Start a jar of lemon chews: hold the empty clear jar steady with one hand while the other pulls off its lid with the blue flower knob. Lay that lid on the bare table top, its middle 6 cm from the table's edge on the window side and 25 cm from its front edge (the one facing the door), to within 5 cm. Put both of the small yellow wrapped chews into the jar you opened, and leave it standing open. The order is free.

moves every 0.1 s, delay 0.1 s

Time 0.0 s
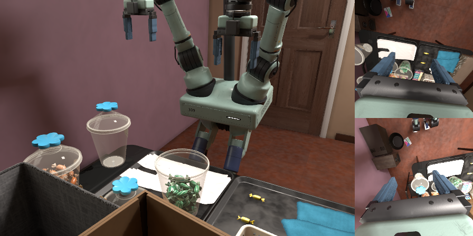C522 R467531509500600500586500449094e484490580 L540542449500600500586500449094e587494505

hold
R498502498499499500500 L495505502498500501500
R496506494496497501500 L486512504496500503500
R492511490493494501500 L474523508493501505500
R488516485490492501500 L464532511489501507500
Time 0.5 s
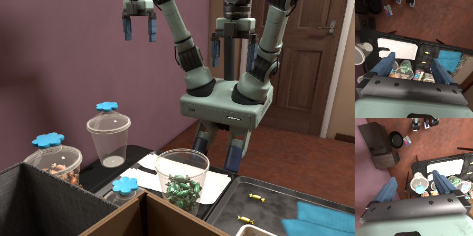C522 R466532508499600498587500451094e484490580 L537544450498600497586500449094e588494506

R485519482487490501500 L456540513487501508500
R484522479486488502500 L451543515485501509500
R483522478485487502500 L449544516485501510500
R483523478484487502500 L448545516484502510500
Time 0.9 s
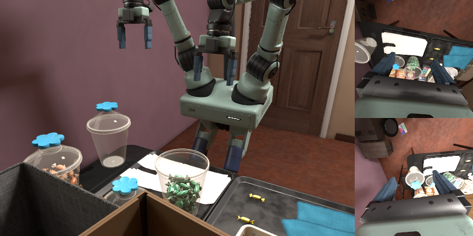C522 R462539502499599484592495462094e483490582 L523557454490598483585500448094e589493509

R483523477484487502500 L449545516484502510500
R483523477484487502500 L449545516484502510500
R483523477484488502500 L448545516485502511500
R484522478484488502500 L448544516485502511500
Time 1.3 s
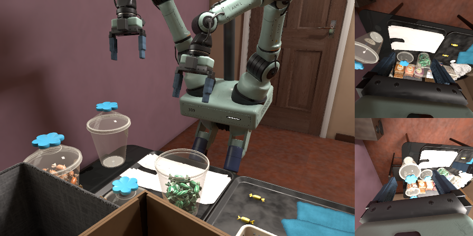C522 R456546495501594467597491477094e482490584 L506572459479592466585500447094e584493509

R484522478484488502500 L448544517485502511500
R484522478484487503500 L448544517485501510500
R483522478484487503500 L448544517485501510500
R483522478485487502500 L448544517485502510500
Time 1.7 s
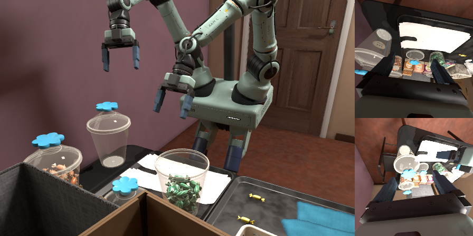C522 R451554487505587451599491493094e481491583 L489587464468581452584501446094e570495509

R483522479485488502500 L449543517484502510500
R484522479484488502500 L448543517484502511500
R485521480484488503500 L448541516484502511500
R485520481485488503500 L448540516484502511500
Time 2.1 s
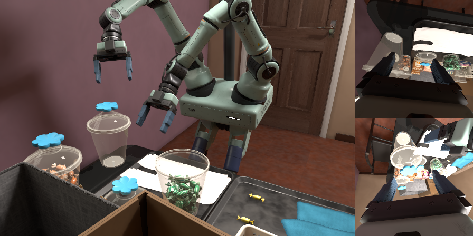C522 R446560481510579439599493507094e477493579 L475599470460570441583500444094e549503512

R487517482487490502500 L453537515485501510500
R488515485489491502500 L459533513487501509500
R491511488491493501500 L467526510489501507500
R493508491493495501500 L475519508492501506500
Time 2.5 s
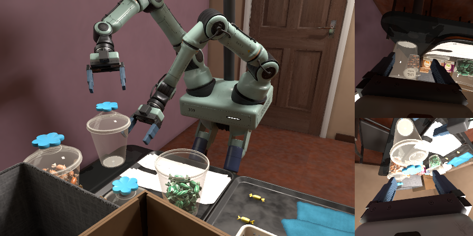C522 R441567475517568429598498521094e472498574 L458613476451553431582500443094e531519514

R497505494495496501500 L484512505
R498503497 L492507502497500502500
hold
L499501500
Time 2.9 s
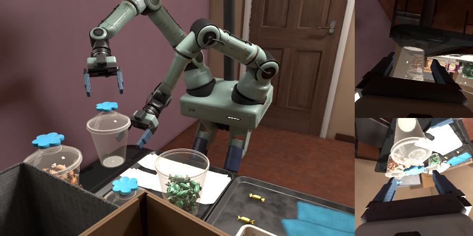C522 R440569473519564426597500525094e469500572 L453618477449547428581500442094e524527516

hold
hold
R502506493 L495505492
R504511487 L490510484
R507517480 L485515476
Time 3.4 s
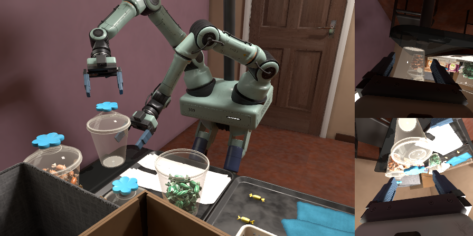C522 R440569472519564426597500525094e469501571 L452618476449547428582500442094e524528516

R507519477 L483515474
R508519476 L483512475
R508519477 L485508477
R507516480 L487505481
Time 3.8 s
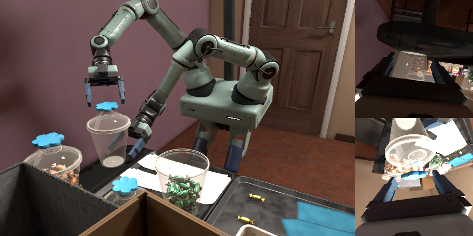C522 R442575464519564426597500525094e467504566 L446623468449547428582500442094e522535513

R505513484 L489502483
R503508490
L496500495
hold
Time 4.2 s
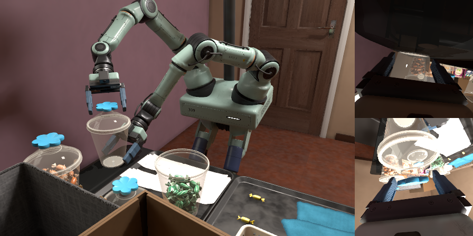C522 R444580459519564426597500525094e466507561 L443624463449547428582500442094e521539512

hold
hold
R500501500500500500460 L500500500500500501460
R500501501500500500460 L500500500500500500460
R500500501500500500460 L500500500500500500460
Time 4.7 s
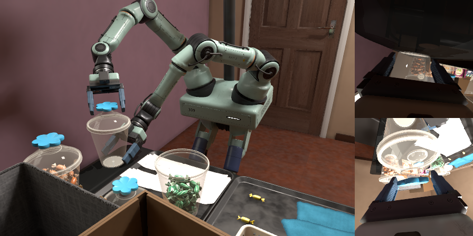C522 R444580459519564426597500525072e465508561 L443624463449547428582500442091e521539512

R500500500500500500490 L500500500500500500490
R500500500500500500490 L500500500500500500490
R500500500500500500490 L500500500500500500490
L500500500500500500490
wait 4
R499478500
R499460500
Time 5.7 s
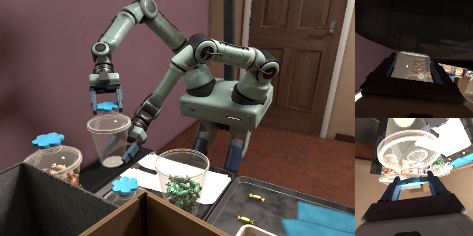C522 R444580459519564426597500525069e465508561 L443624463449547428582500442087e521539512

R500458500
R501476501
R500492500
hold
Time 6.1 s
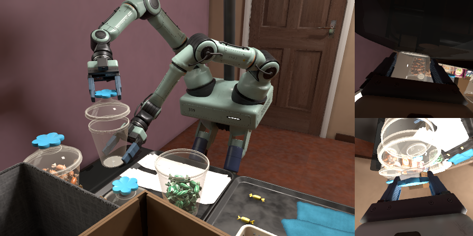C522 R444569459519564426597500525069e468504563 L443624463449547428582500442087e521539511

hold
hold
R490499493 L503499504
R478498485 L506498509
R463498475 L508497513e501490506
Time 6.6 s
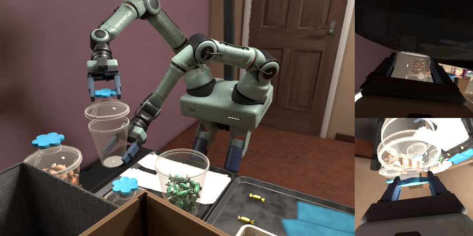C522 R443568459519564426597500525069e468504563 L443624463449547428582500442087e521539512

R452498469 L509497513e500490507
R451505467 L508499512
R454512468 L508500510
R462525473 L507501509
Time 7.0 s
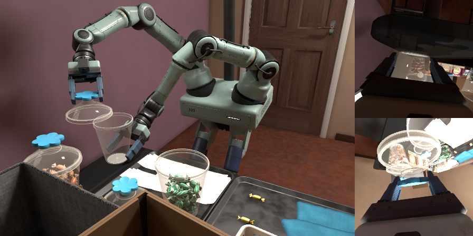C522 R430568450520564426597500526069e463516551 L446623467449547428581500442087e521536513

R472540479 L507502510
R482554486 L505502509
R490562491
R496564493
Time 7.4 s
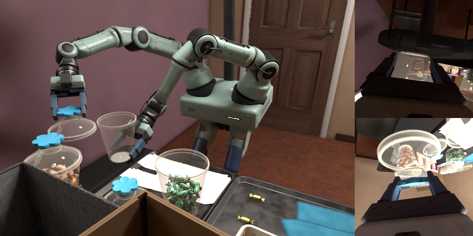C522 R419580442520564426597500526069e458536541 L448624470449547428581500442087e522535514

R503562492 L501500501
R509556489
R515546486
R519536483 L500500500
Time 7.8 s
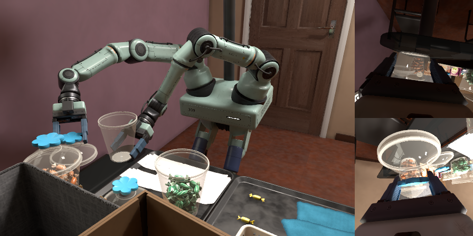C522 R419600440520564426597500526069e456547538 L449624471449547428582500442087e522535514

R520529483
R518524486
R511520491
R505515496
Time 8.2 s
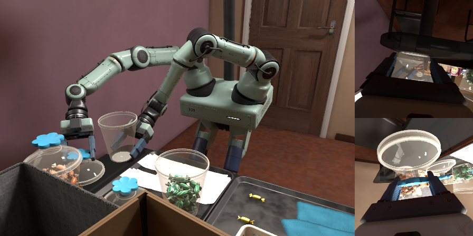C522 R425611434519564426597500525069e458553535 L449624471449547428582500442087e521535514

R502510498
hold
R500501500
hold
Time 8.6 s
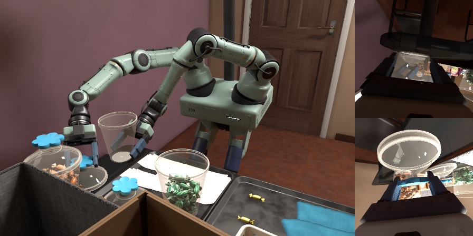C522 R427615433519564426597500525069e458555534 L449624471449547428582500442087e521535514

hold
R500500500500500500517 L500500500500500500510
hold
R500500500
hold
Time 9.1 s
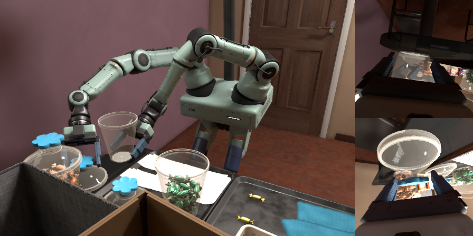C522 R427615433519564426597500525086e458555534 L449624471449547428582500442094e521535514

R499499501 L501500501
R497494508 L506495508
R492488517 L512489518
R483483529e489470519 L522482526501503497500
R473482539 L532478530501507494500
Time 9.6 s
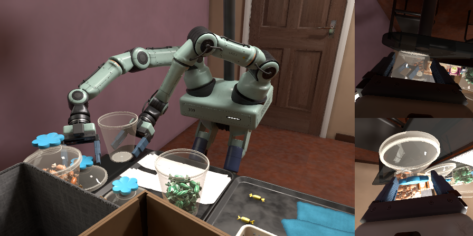C522 R426614435519564426597500525086e457552536 L450622473449547428581500442094e522533515

R465484546 L537478521502511490500
R460487547 L538483509503515487500
R462490543 L539488493503517485500e539463485
R467492537 L541492482503519484500e542468480
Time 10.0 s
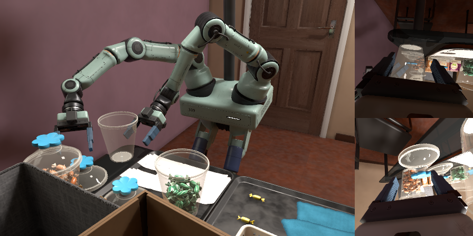C522 R416608449519564426597500525086e452544544 L461615481446553434575494434094e530520514

R474494529 L544495474504519484500e545472477
R480495521 L546497469504519484500
R488497513 L548498466504519483500e552482471
L549499464504519483500e555488469
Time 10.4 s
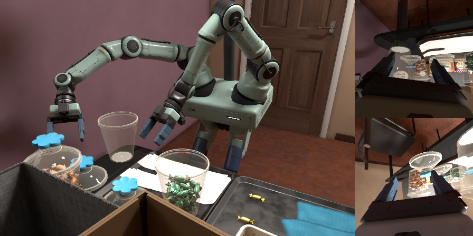C522 R406606460519564426597500525086e448544550 L475613473444565449557485419094e544510507

L550498462503519484500e555491471
L550498461503519484500e549494478
L550498460503519484500e538494487
L550499461504519484500
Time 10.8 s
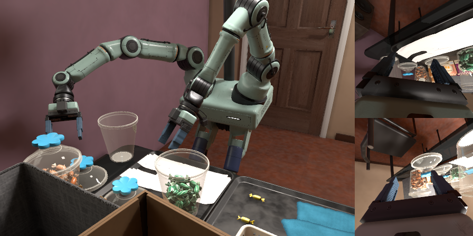C522 R405606461519564426597500525086e448544551 L489613463447576461537480410094e562506497

L550498461504519484500e509495501
L551498461504519484500e496498504
L551497460503519484500e487502504
L551497461503519484500e481507501
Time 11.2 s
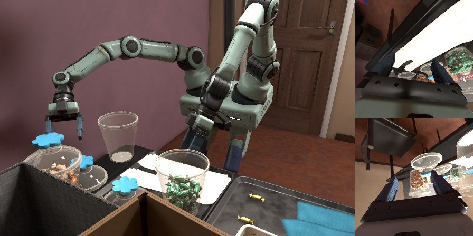C522 R405606461519564426597500525086e448544551 L507613447457587476510479403094e567505496

L551497461503519484500e478513496
L551497460504519484500e475519492
L552497460504519484500e475525488
L552497460503519484500e479530483
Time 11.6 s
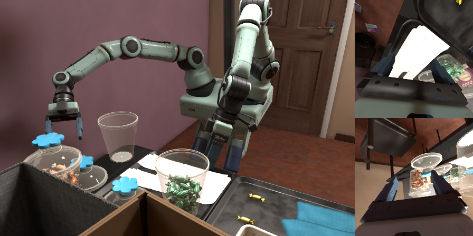C522 R405606461519564426597500525086e448544551 L522612436468594486488482402094e561508496

L551497461503519484500e484534480
L550497461503518484500e488537477
L546497465503517485500e492537477
L541498469503515487500e495536478
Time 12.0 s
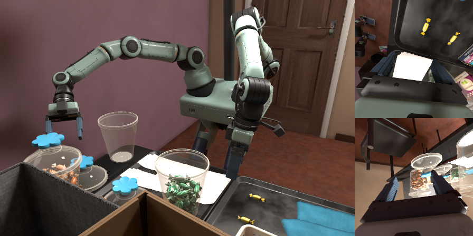C522 R405606461519564426597500525086e448544551 L541611420485599496462491408094e555519490

L531499476502511490500e499529482
L523499483501508493500
L514499490501505496500
L508499494
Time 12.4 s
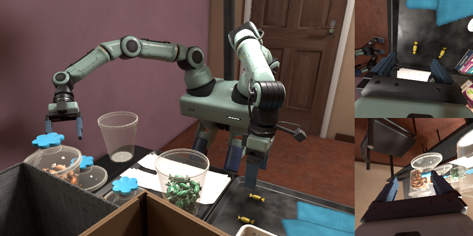C522 R405606461519564426597500525086e448544551 L552610412498600500448499414094e554529483

L503500497500501499500
hold
hold
hold
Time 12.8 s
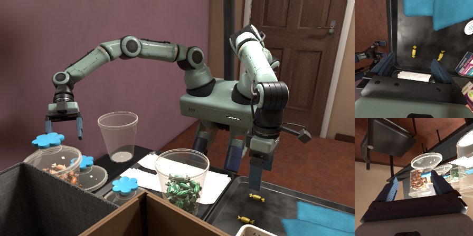C522 R405606461519564426597500525086e448544551 L554610410500600500446500416094e555531482

L500509500500500500460
L499518500500500500460
L499528500500500500460
L499533500500500500466
L500533500
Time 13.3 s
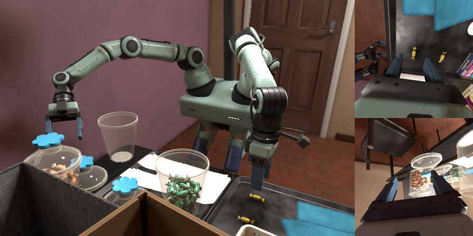C522 R405606461519564426597500525086e448544551 L554613410500600500446500416054e554533481

L500530500
L500524500
L500518500
L500511500
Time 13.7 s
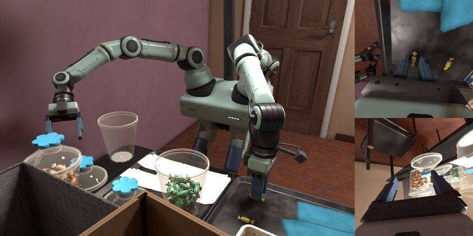C522 R405606461519564426597500525086e448544551 L554624410500600500446500416028e553538479

hold
hold
hold
L500500500500500500497
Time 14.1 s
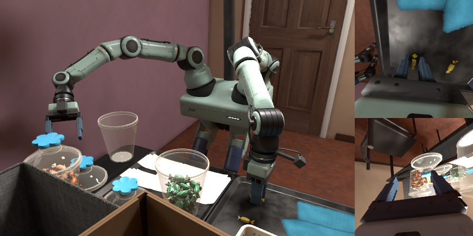C522 R405606461519564426597500525086e448544551 L554627410500600500446500416028e553540479

hold
L500500500500500500497
hold
L500500500500500500497
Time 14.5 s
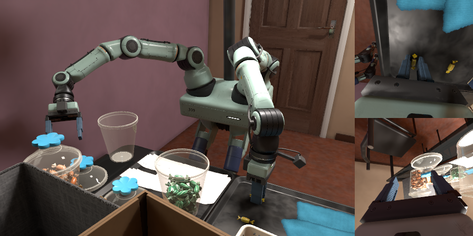C522 R405606461519564426597500525086e448544551 L554627410500600500446500416022e553540479

hold
L500500500500500500497
hold
L500500500500500500497
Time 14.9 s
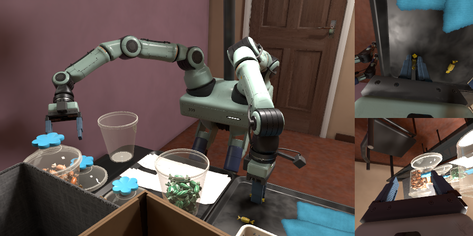C522 R405606461519564426597500525086e448544551 L554627410500600500446500416016e553540479

hold
L500500500500500500497
hold
hold
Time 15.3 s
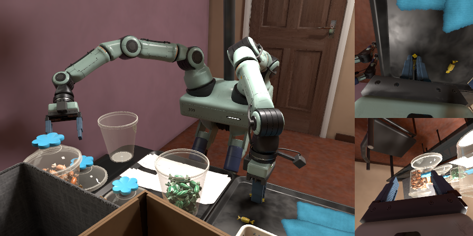C522 R405606461519564426597500525086e448544551 L554627410500600500446500416011e553540479

hold
L499488500500500500497
L497475501
L489459506
L479452513500500501500
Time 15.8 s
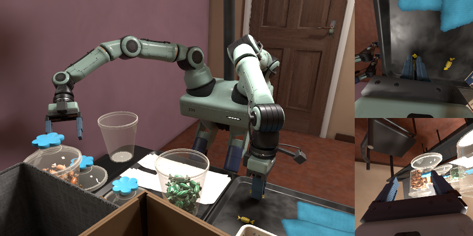C522 R405606461519564426597500525086e448544551 L553623410500600500446500416011e553538480

L465453521499500502500
L454459527499500502500
L447466531499500502500
L444469533499500502500
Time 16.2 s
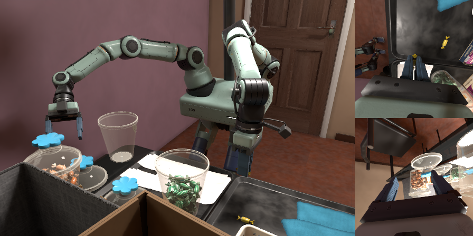C522 R405606461519564426597500525086e448544551 L542608417498600499446498416011e549527487

L443471534499500503500
L443471534499500503500e484479533
L442472534499500503500e485482532
L441473534499500502500e485486531
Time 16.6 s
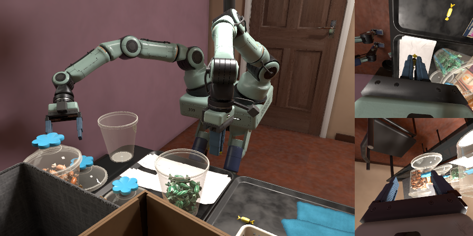C522 R405606461519564426597500525086e448544551 L523598428495600497446495416011e542519499

L441475535499500502500e484491530
L440477535499500502500
L440480536499500503500
L439482536498500503500
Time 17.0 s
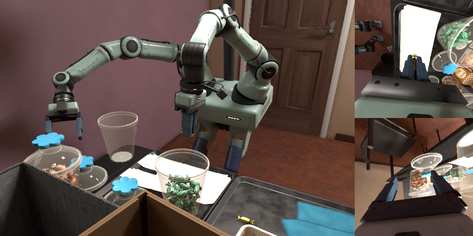C522 R405606461519564426597500525086e448544551 L504590440492600496446493416011e537516509

L439486536498500503500
L438489536
L437493537499500503500
L437496537499500503500
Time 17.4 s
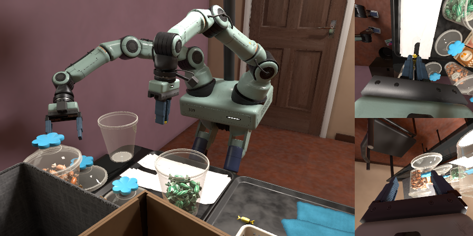C522 R405606461519564426597500525086e448544551 L484585452490599494447489416011e531517517

L438499537499500503500
L440500536499500503500
L446501533
L453502528499500502500
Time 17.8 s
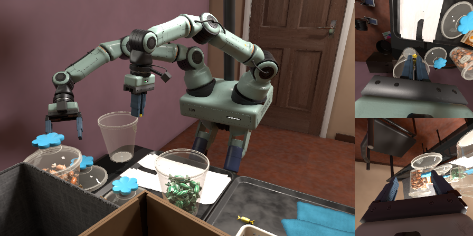C522 R405606461519564426597500525086e448544551 L466584463487599493447487416011e524523522

L463502522
L473501516
L484500509
L493500504500500501500
